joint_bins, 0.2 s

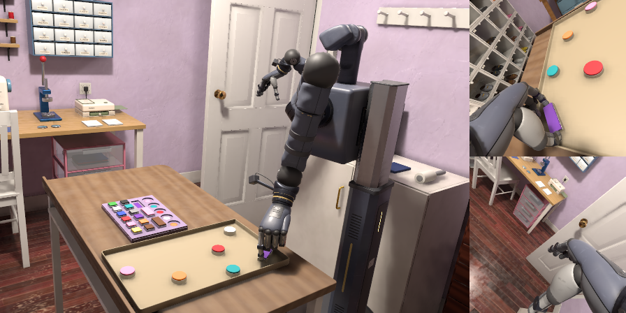R joints 84 44 -55 111 -117 102 -124, 540 -184 313, 0 0 -100, 100 0 0, 96, tips 15 -12 123, 21 106 124, 4 106 125, -13 107 122, -28 104 102. L joints 43 139 -135 133 -1 -45 166, -70 557 27, 0 0 -100, 33 -94 0, 35, tips 15 -12 124, 15 -80 125, 6 -43 71, -10 -40 63, -21 -39 57. Torso joints 664. Camera -648 1389 616, 63 -72 -30, -74 -67 8

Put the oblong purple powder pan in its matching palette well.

128 128 128 128 128 128 128 255 128 128 128 128 128 128 128 128 128 128 128 128 128 128 128 119 135 138 133 128 134 123 52 127 127 128 128 129 128 128 128 126 128 128 127 128 128 127 128
